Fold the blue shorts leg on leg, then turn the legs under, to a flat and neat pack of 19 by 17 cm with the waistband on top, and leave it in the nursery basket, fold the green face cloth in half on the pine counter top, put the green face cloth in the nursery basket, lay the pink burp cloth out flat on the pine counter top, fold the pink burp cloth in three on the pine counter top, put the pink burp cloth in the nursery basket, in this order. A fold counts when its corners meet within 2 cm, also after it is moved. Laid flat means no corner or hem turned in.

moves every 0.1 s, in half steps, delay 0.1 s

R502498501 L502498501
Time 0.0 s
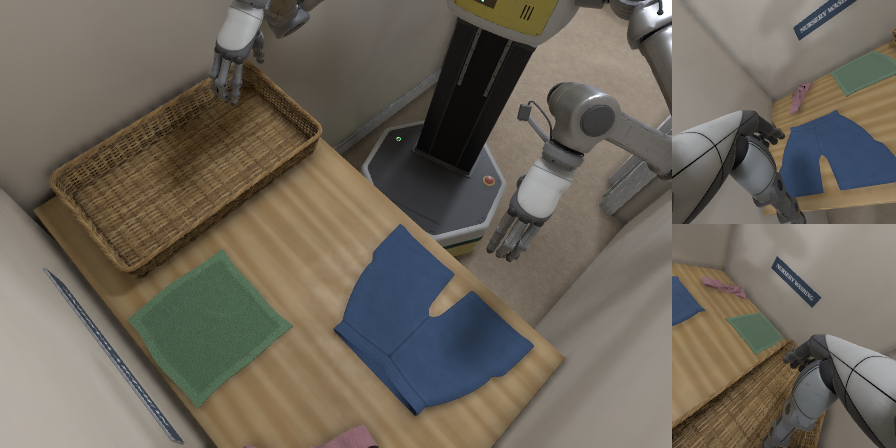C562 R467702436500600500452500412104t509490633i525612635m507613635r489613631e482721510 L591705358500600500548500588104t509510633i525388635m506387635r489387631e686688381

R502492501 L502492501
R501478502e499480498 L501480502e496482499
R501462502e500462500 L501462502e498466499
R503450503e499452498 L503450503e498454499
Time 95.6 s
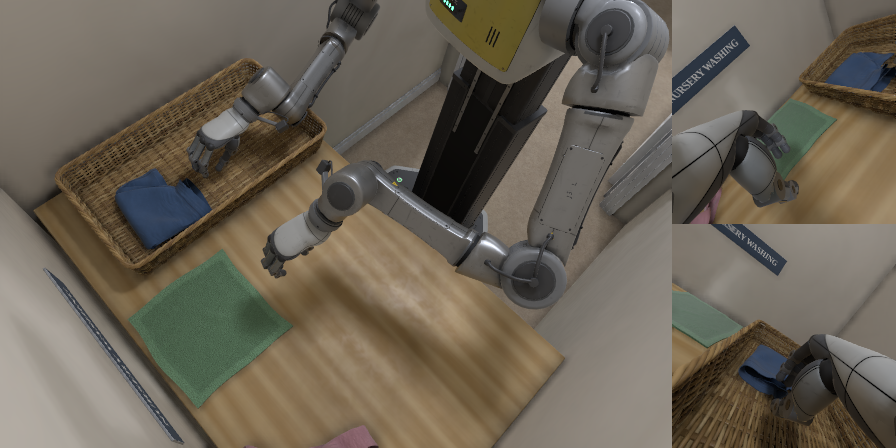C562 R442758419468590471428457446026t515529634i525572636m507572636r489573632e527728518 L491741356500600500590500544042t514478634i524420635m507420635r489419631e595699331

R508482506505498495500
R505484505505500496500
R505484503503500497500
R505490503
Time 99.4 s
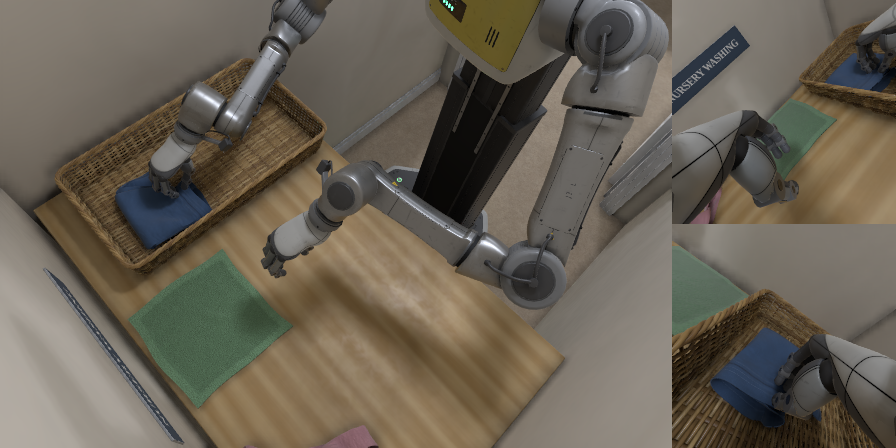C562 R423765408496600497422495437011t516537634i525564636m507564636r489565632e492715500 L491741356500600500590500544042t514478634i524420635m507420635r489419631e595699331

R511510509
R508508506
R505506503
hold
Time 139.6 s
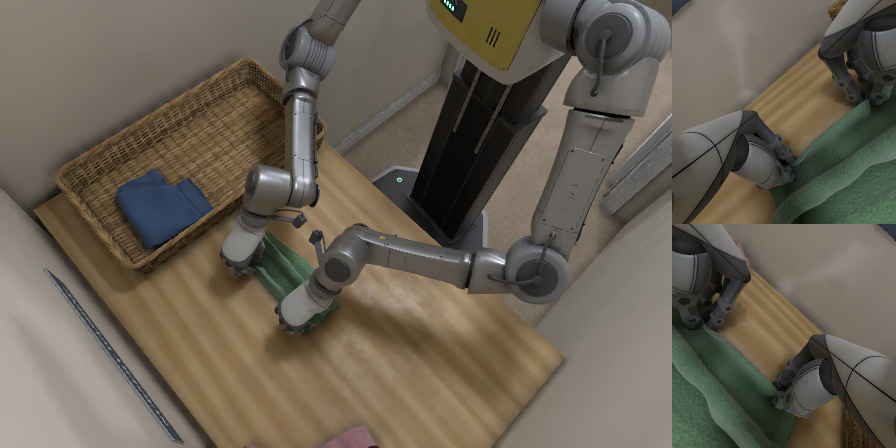C562 R467771362504600504438506422004t516537635i525555636m507560637r489552632e497713466 L494771333505600503581494559004t516462636i527443637m507443637r489448632e600705336

Rt502521493m499489495 Lt503478493i497513495m499507496
Rt502520493i497488496 Lt503476492i496514495
Rt502520493 Lt503476492m499508496
Rt502520493 Lt503476492
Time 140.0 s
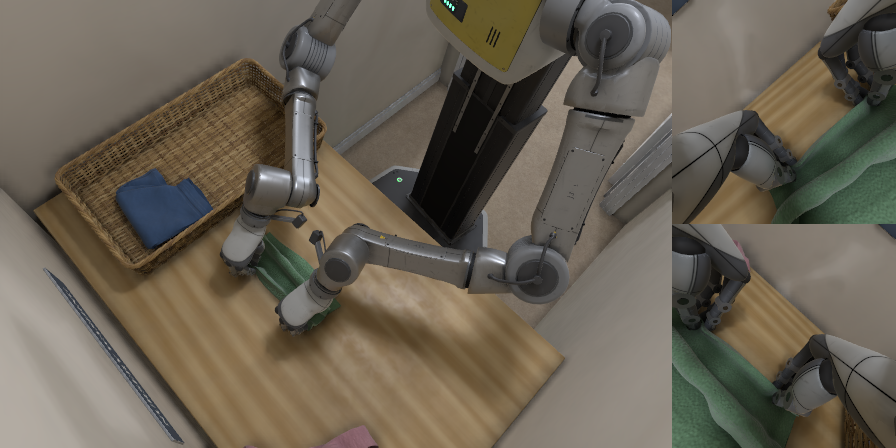C562 R467771362504600504438506422002t517539635i525556636m508558637r489551632e497713466 L494771333505600503581494559001t516462636i526446636m506443637r489449632e600705336

R499502504t502521493i497488495 L502502501t503477492
R502494506t502521493 L503494503499500502500t503477492
R504482507499500502500t502521493 L505482505t503477492
R507468509497500503500t502520493 L508468506497500505500t503477492e509490487
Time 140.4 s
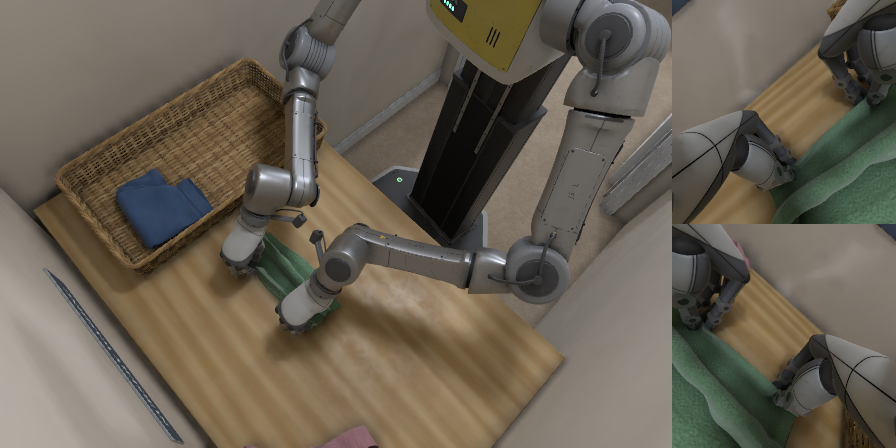C562 R467771362504600505438506422001t517539635i525556636m508558637r489551632e497713467 L495771333505600503581494558001t516461635i525445636m507443637r489449632e600705336

R509460510495500504500t502520493 L508458508497500505500t503477492e511488487
R510456512495500504500t502520493 L511454511497500505500t503477492e511492489
R510454514497500503500t502520493 L512454513497500503500t503477492
R512452513497500503500t502520493 L512452513497500503500t503477492
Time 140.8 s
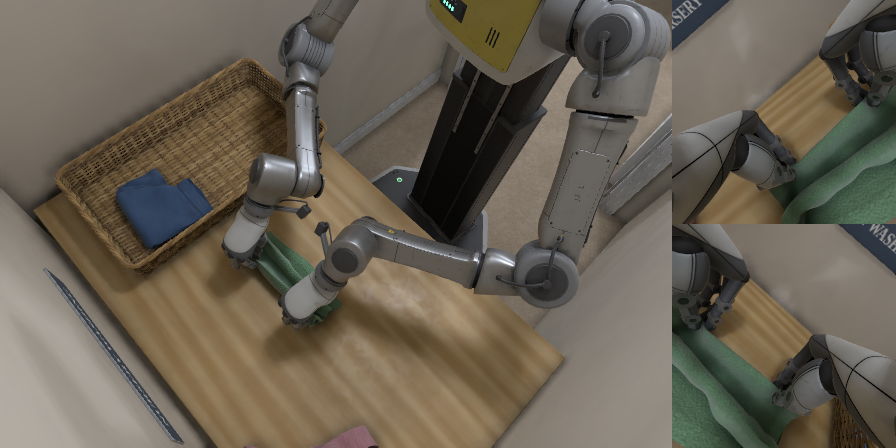C562 R469764363501600501438502422001t517539635i525556636m508558637r489551632e497714471 L496764335501600501581498559001t517461635i525445636m507443637r489449632e604704334

R514452513497500503500t502520493 L512452513497500503500t503477492
R514452515t502520493 L514452515499500502500t503477492
R515452517499500502500t502520493 L517452516499500502500t503477492
R517454518t502520493 L517454518t503478492
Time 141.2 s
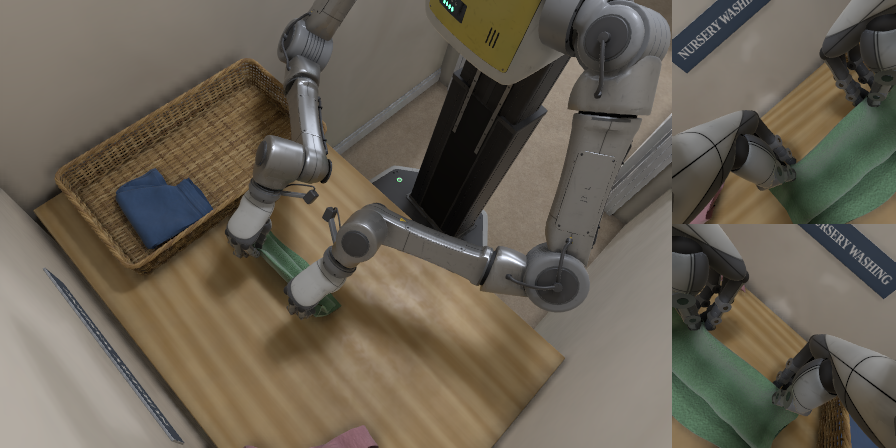C562 R471754366499600499438499422001t517539635i525556636m508558637r489551632e496714474 L499754337499600499581501559001t517461635i525445636m507442637r489449632e607702332

R517456518498500501500t502520493e491496511 L517456518498500501500t503478492e505488488
R517460518498500501500t502520493 L517460518498500501500t503478492e505488488
R517464516t502520493 L517464516t503478492
R514470515t502520493 L515470517500500500500t503478492
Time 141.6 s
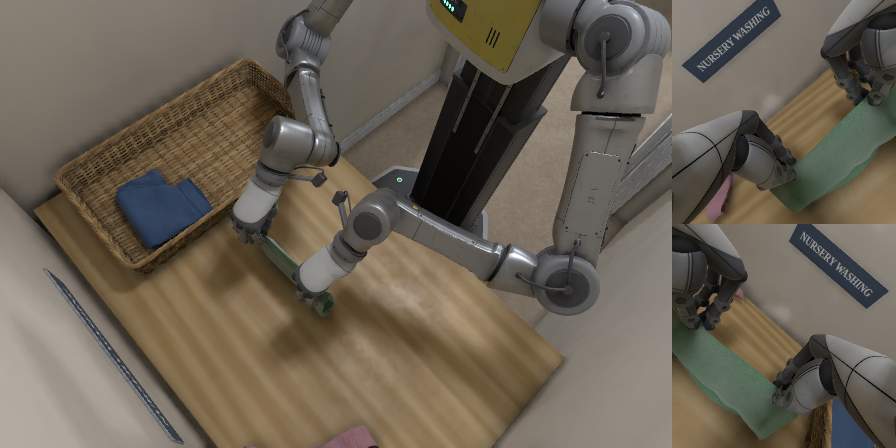C562 R475744369498600497438497422001t517540635i525556636m508558637r489551632e495714477 L502745340497600498581503559001t517461635i525445636m507442637r489449632e609700330

R514474513t502520493 L512472513t503478492
R509484510t502520493 L508482508t503478492
Rt502520493 Lt503478492
Rt502520493 Lt503478492
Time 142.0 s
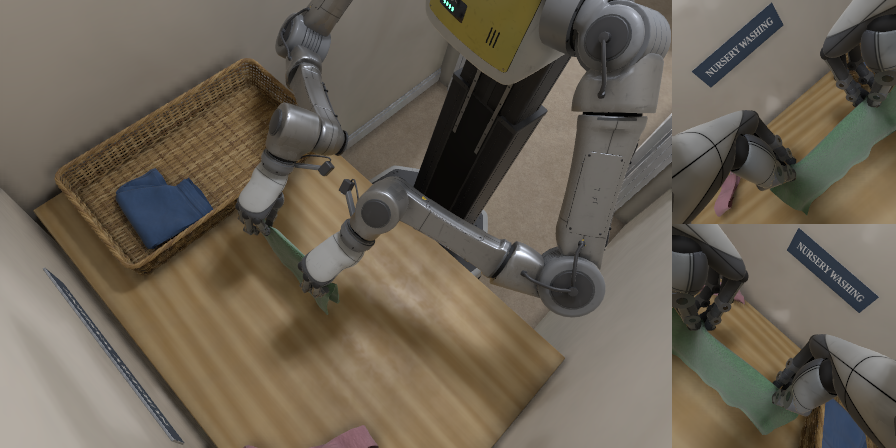C562 R477739371498600497438497422001t517540635i525556636m508558637r489551632e495715478 L505739343497600498581504559001t517461635i525445636m507442637r489449632e610700329

Rt502520493 Lt503478492
Rt502520493 Lt503478492
Rt502520493 Lt503478492
R506500507t502520493 L506500507t503478492
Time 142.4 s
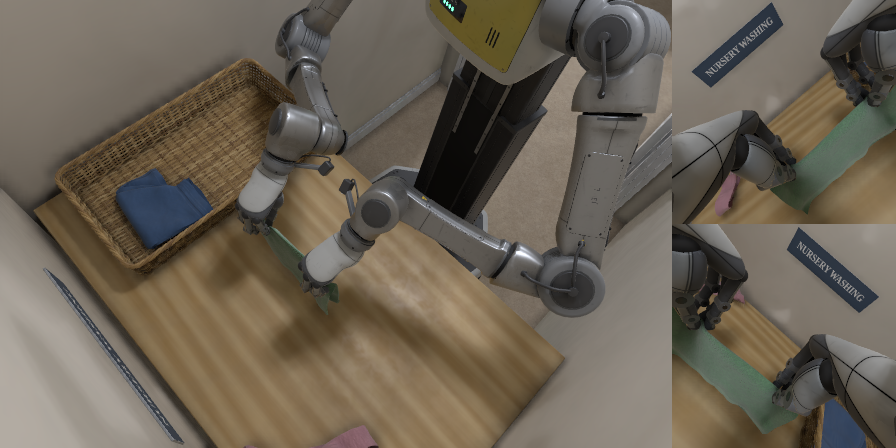C562 R477740371498600498438497422001t517540635i525556636m508558637r489551632e495715478 L505739343497600498581503559001t517461635i525445636m507442637r489449632e610700329

R511502511t502520493 L512504513t503478492
R515506517t502520493 L515506517t503478492
R517508516t502520493 L515508517t503478492
R515512517t502520493 L515512517t503478492
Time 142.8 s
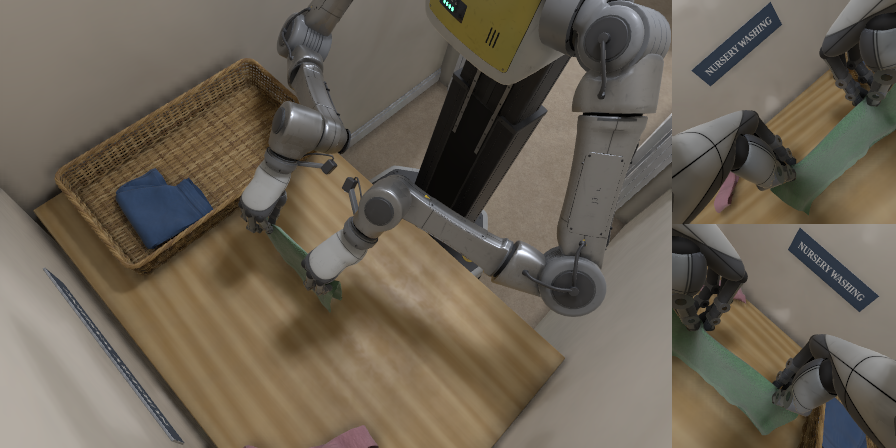C562 R479740373498600498438497422001t517540635i525556636m508558637r489551632e496716479 L506740344497600498581503559001t517461635i525445636m507442637r489449632e612701330

R514514515t502520493 L514514515t503478492
R509516510t502520493 L510516512t503478492
R506518507t502520493 L506518507t503478492
R501520502t502520493 L500522500t503478492
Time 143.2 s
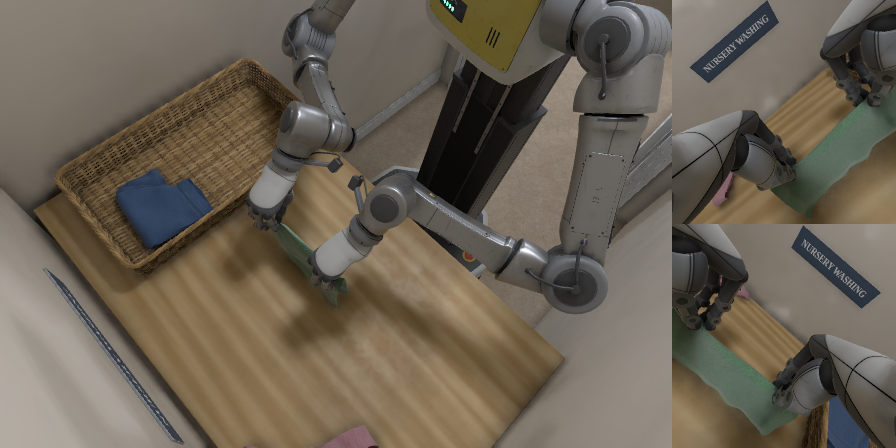C562 R482743376498600497438497422001t517540635i525556636m508558637r489551632e498717482 L509743347497600498581503559001t517461635i525445636m507442637r489449632e614703332

R495524495502500499500t502520493 L495524495501500498500t503478492
R490526493501500498500t502520493 L490526493t503478492e489498499
R487528489503500497500t502520493 L487526491503500497500t503478492
R487526489503500497500t502520493 L487526489503500497500t503478492
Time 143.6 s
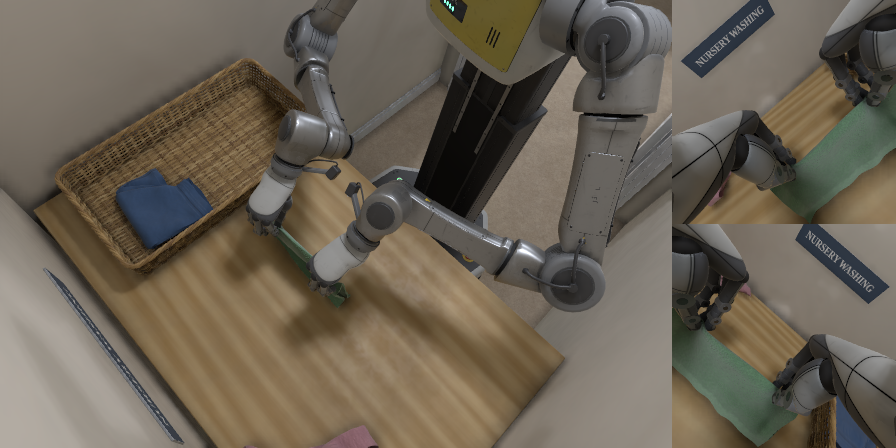C562 R481749375499600499438498422001t517540635i525556636m508558637r489551632e499718482 L508749346499600499581502558001t517461635i525445636m507442637r489449632e613703332

R487524489503500497500t502520493 L486524487503500495500t503478492
R485524490505500496500t502520493 L486522487503500495500t503477492
R484524486505500496500t502520493 L484522486505500495500t503477492
R483522484505500495500t502520493 L484522486505500495500t503477492
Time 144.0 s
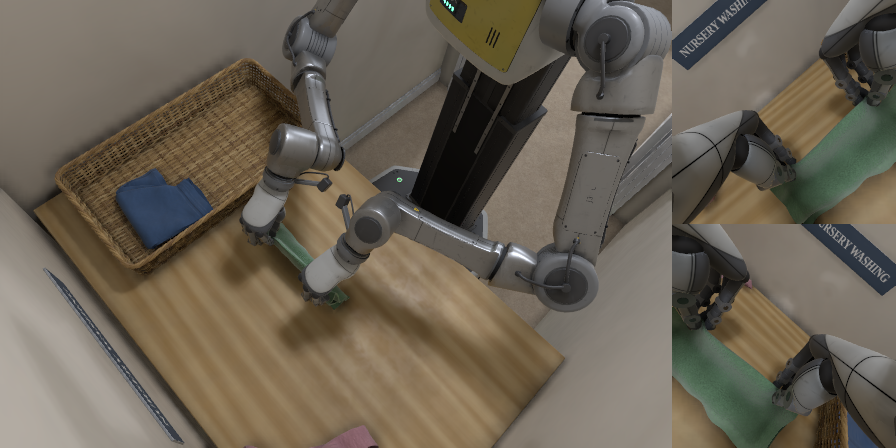C562 R478755372501600502438503422001t517539635i525556636m508558637r489551632e498717478 L505755343502600501581498558001t517461635i525445636m507442637r489449632e610703332

R483522484505500495500t502520493 L481522484505500495500t503477492
R481520484507500494500t502520493e484482471 L481520484504500493500t503477492
R482518486507500496500t502520493 L481518484504500493500t503477492
R482516486505500496500t502520493 L484518486505500495500t503477492
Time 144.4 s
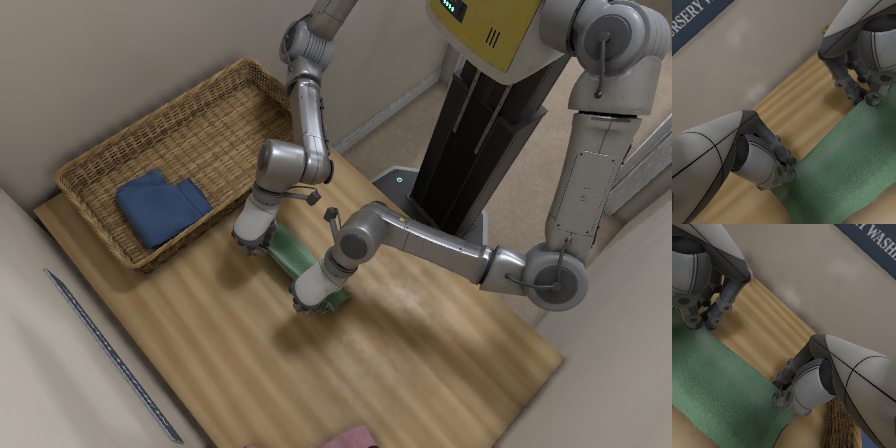C562 R474760368506600507438509422001t517539635i525556636m508558637r489551632e496714473 L501760340507600505581491558001t517461635i525445636m507443637r489449632e605703332

R484516486505500495500t502520493 L484516486505500495500t503477492
R483516484505500495500t502520493 L484516486504500493500t503477492
R484516486507500496500t502520493 L484514486502500493500t503477492
R484514486505500496500t502520493 L484512486503500495500t503477492
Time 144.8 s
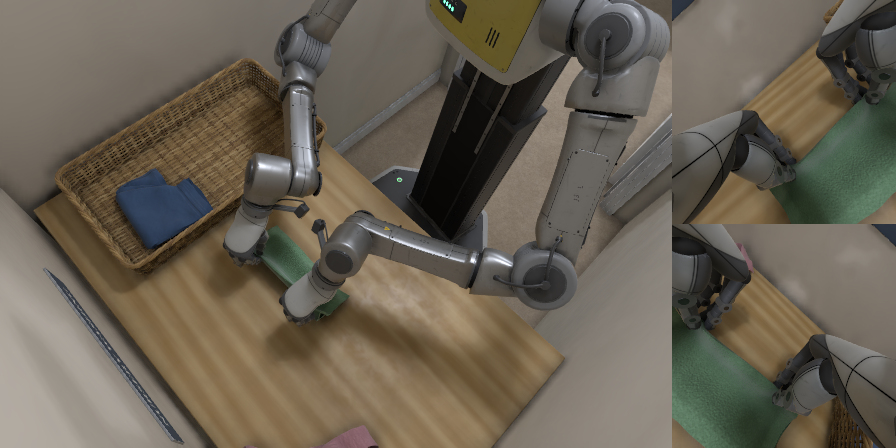C562 R470764365509599512439515422001t517539635i525556636m508558637r489551632e495711467 L498764336512599509580485558001t517461635i525445636m507443637r489449632e600702332

R484512488505500496500t502520493 L486512487505500495500t503477492
R485510490505500496500t502520493 L486510487505500495500t503477492
R487508489505500496500t502520493 L487508489503500495500t503477492
R489506491503500497500t502520493 L487508489503500495500t503477492
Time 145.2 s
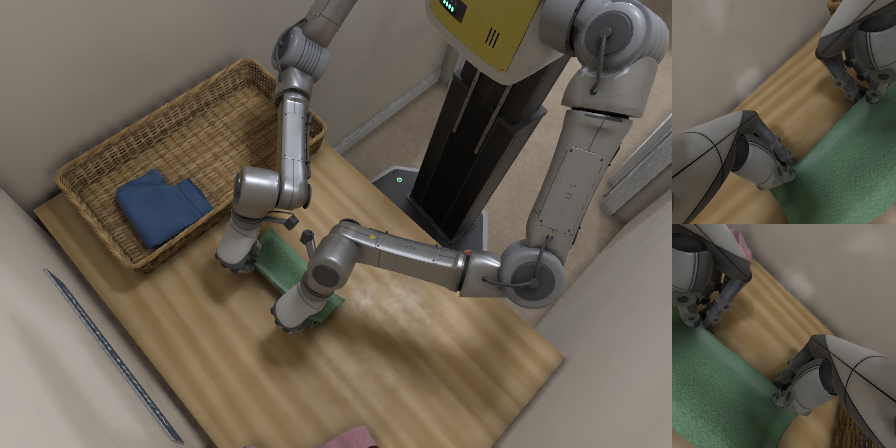C562 R467767362513598516439521423001t517539635i525556636m508558637r489551632e494708460 L494767333517598512580479557001t517461636i525445636m507443637r489449632e595700333

R490506493503500497500t502520493 L489506491t503477492e475490499
R493504496t502520493 L493504496501498498500t503477492
R498500499t502520493 Lt503477492
Rt502520493 L501498502500500500500t503477492
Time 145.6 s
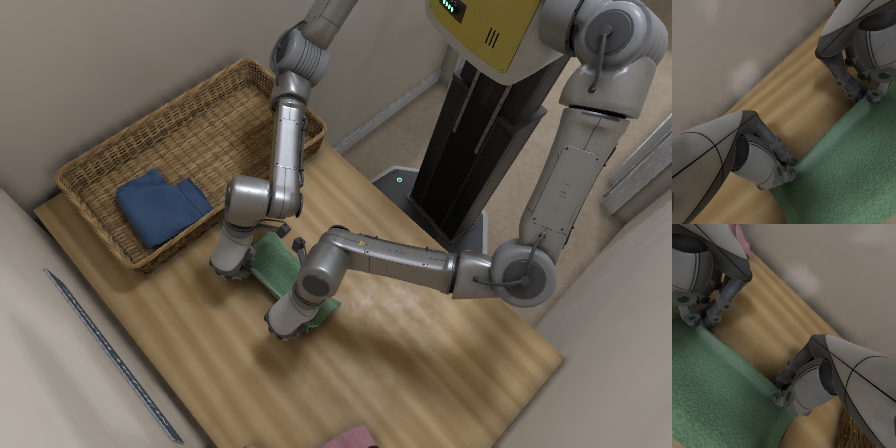C562 R465769359515597519440524424001t517539635i525556636m508557637r489551632e494705455 L492769331519597514579476557001t517461636i525445636m507443637r489449632e591699333

Rt502520493 Lt503477492
Rt502520493 Lt503477492
Rt502520493 Lt503477492
Rt502520493 Lt503477492
Rt501513495i499494498m499498497r500506500 Lt501485494i498506497m500502497r500494501
Rt499498498i500509500m499510499r500514501 Lt499501498i500490501m500489499r500486501
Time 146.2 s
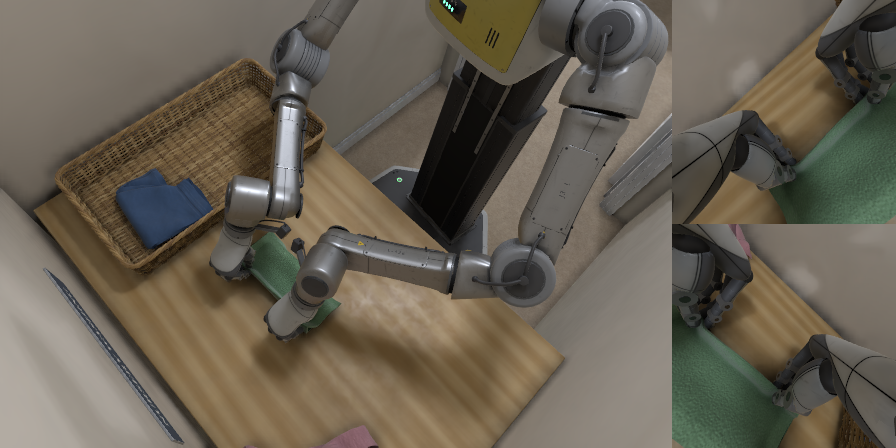C562 R465769359514597519440524424001t517539635i525556636m508557637r489551632e494705455 L492769331519597514579476557001t517461636i525445636m507443637r489449632e591699333

Rt498486499i500520499m499515499r500523500 Lt498514499i500480500m500487499r500476500
Rt497483500i500520500m499514499r500517500 Lt497517500i499481500m500483499r500482500
Ri499516499m500512499r500509499 Lt498514500i500486499m500488500r500491499
Rt499495500i499506499m500507500r500506499 Lm500493500r500494499
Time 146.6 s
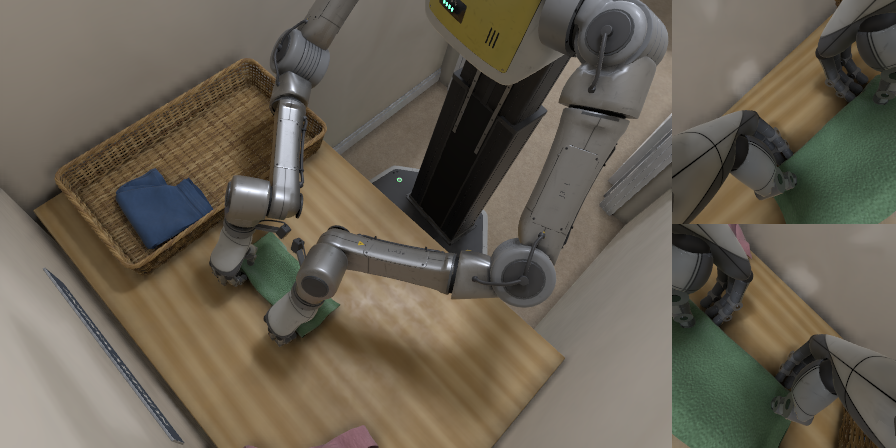C562 R465769359514597519440524424028t515528634i525573636m506571635r488572632e494705455 L492769331519597514579476557027t515472634i525427636m507429635r489427632e591699333

Lt500501500i500498499
Ri500499500 Lr500497500
hold
hold
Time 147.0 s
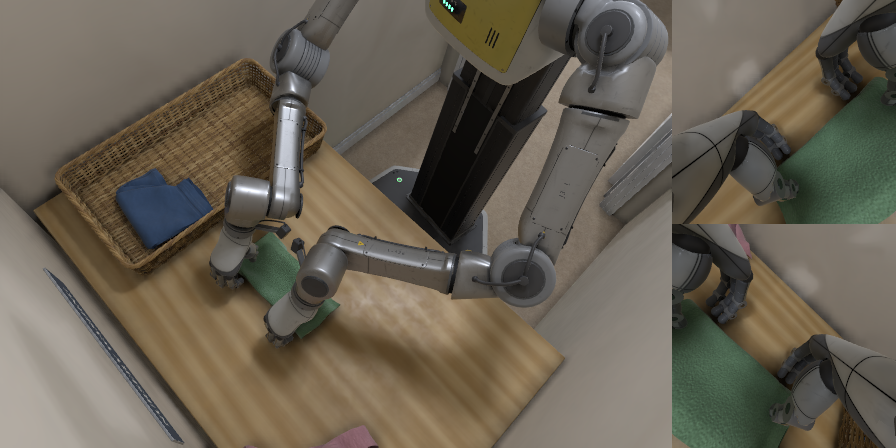C562 R465769359514597519440524424039t514523634i524578635m506578635r488578631e494705455 L492769331519597514579476557039t514477634i525422635m507422636r489421631e591699333

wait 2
R498496501 L498496501
R495494497 L496494499
R493492496 L493492496
R492492494 L492492492
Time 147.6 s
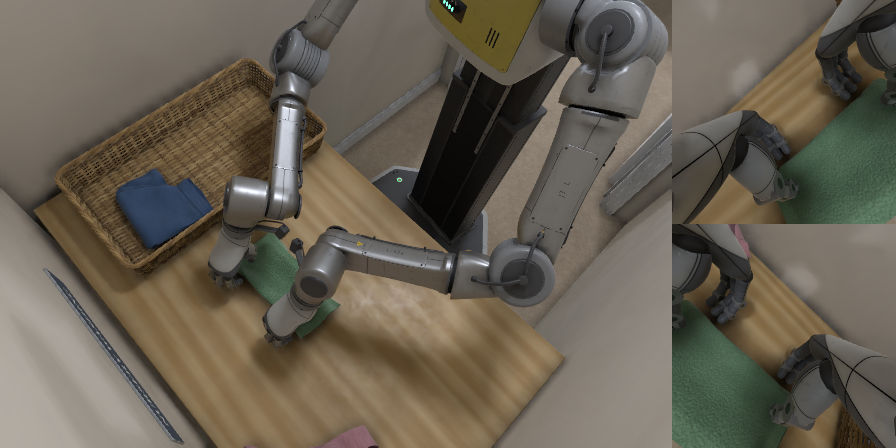C562 R464769359515597519440524424039t514523634i524578635m506578635r488578631e493705455 L491769330519597514579476557039t514477634i525422635m507422636r489421631e590698333

R489490491498500501500 L491492490499500502500
R489490491496500501500 L489492491497500503500
R492492492497500503500 L492492492497500503500
R493492496497500503500 L493490496497500503500
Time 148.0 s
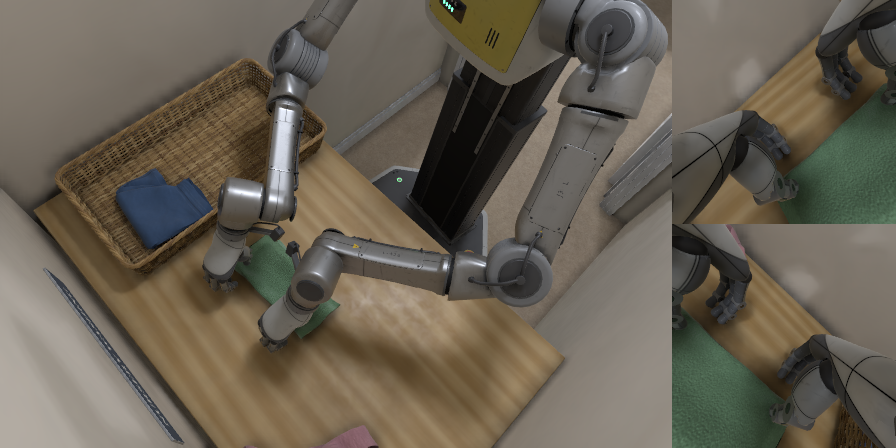C562 R461767356514597518440523423039t514523634i524578635m506578635r488578631e493703453 L489768328518597513579478557039t514477634i525422635m507422636r489421631e588698332

R496490499495500504500 L495488497497500505500
R498488501495500504500 L498486501497500505500
R501486502495500504500 L501486502497500505500
R501486502497500503500 L501486502495500505500
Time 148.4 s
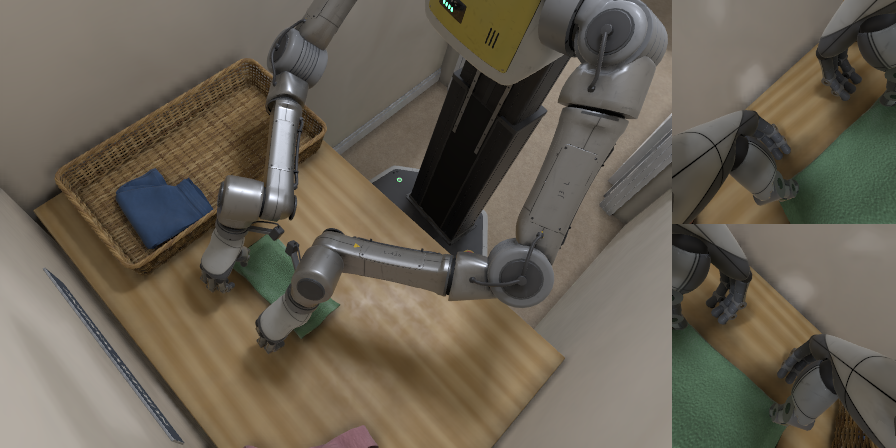C562 R460766355512598515439519423039t514523634i524578635m506578635r488578631e493703453 L488765327515598511580481557039t514477634i525422635m507422636r489421631e589697332

R501486502497500503500 L501486502495500505500
R501484502495500504500 L501486502497500505500
R501486504495500505500 L502486501497500505500
R501486504495500505500 L502486501497500505500
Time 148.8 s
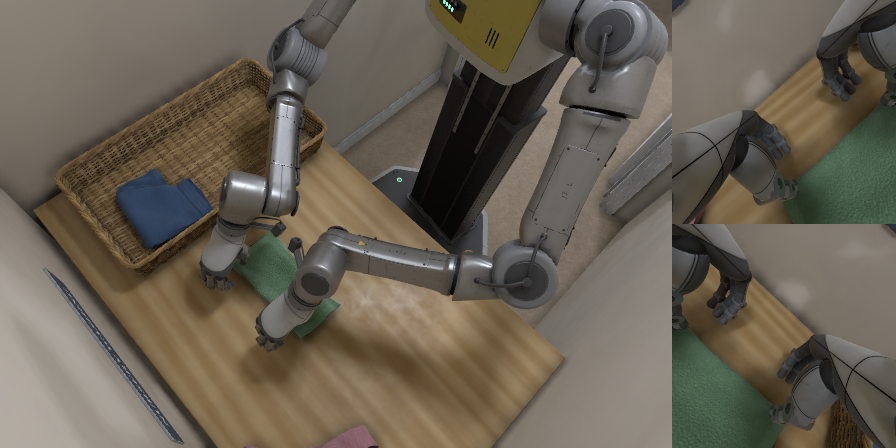C562 R460763355509599512439515422039t514523634i524578635m506578635r488578631e492704455 L487763326511599509580486558039t514477634i525422635m507422636r489421631e591698332

R501486504495500504500 L501486502495500504500
R501486504495500504500 L501486502495500504500
R501488504497500503500 L501488504497500505500
R501490502497500503500 L503488503
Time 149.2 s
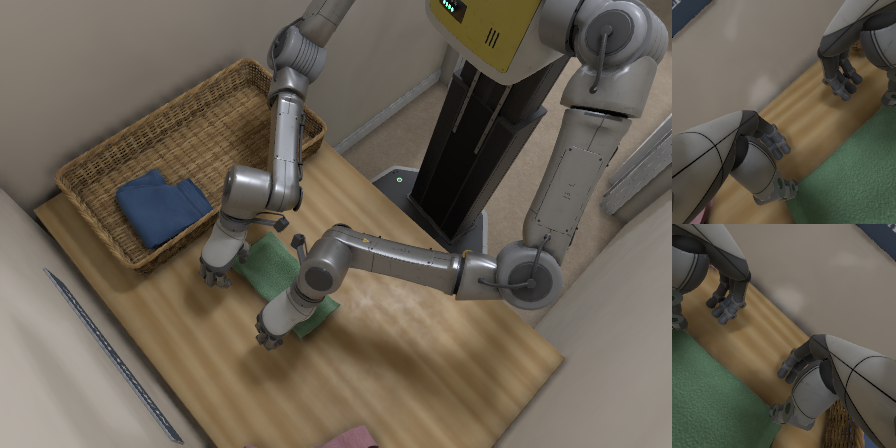C562 R460760355506599508438510422039t514523634i524578635m506578635r488578631e492705458 L487760326508599506581490558039t514477634i525422635m507422636r489421631e592698331

R501492502 L503492503499500502500
hold
hold
hold
R505502505498500501500 L504504507
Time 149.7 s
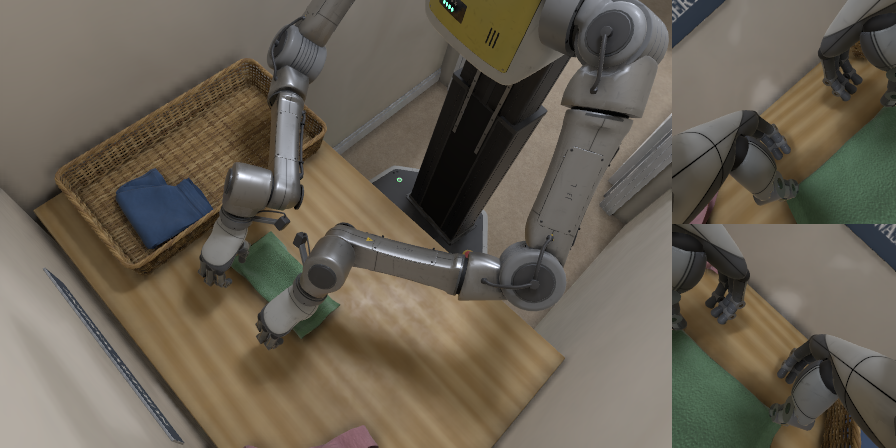C562 R460759355505600507438509422039t514523634i524578635m506578635r488578631e492706458 L488759326507600505581492558039t514477634i525422635m507422636r489421631e594698331

R511508509 L507508510
R514514513498500501500 L510512514499500502500
R514516513496500501500 L511514516
R514520513 L511520516499500502500
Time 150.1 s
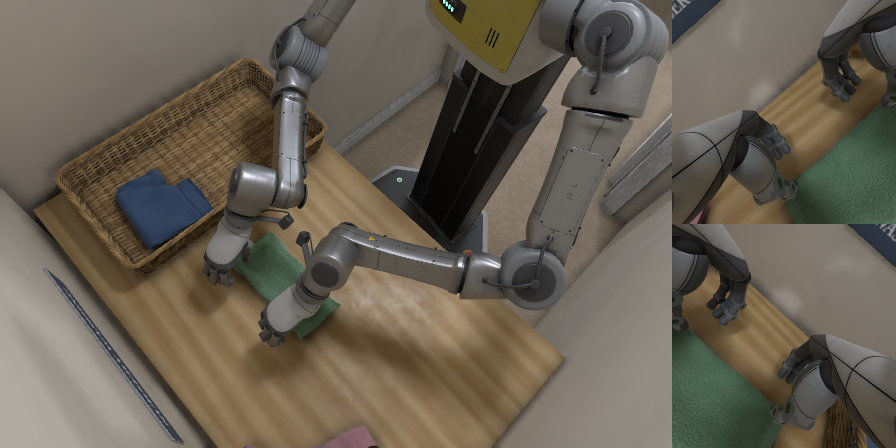C562 R462762356505600506438508422039t514523634i524578635m506578635r488578631e493707460 L489762328506600505581493558039t514477634i525422635m507422636r489421631e595700332

R511520511499500502500 L510522514
R508524508e505502503 L508524508498500501500e502506508
R506524507 L505522505
R504522505 L505522505
